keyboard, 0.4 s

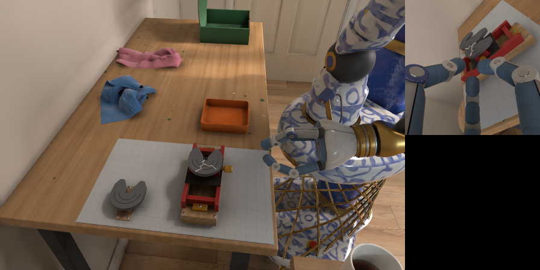R 125 390 404, -97 22 9, 24 94 23, 17, tips 0 -19 146, 13 8 145, -13 8 145. Base. Camera 504, 0 66 75, 100 0 0

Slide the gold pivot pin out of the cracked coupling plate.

> a17 f29 s4 k11 e4 j4 z8
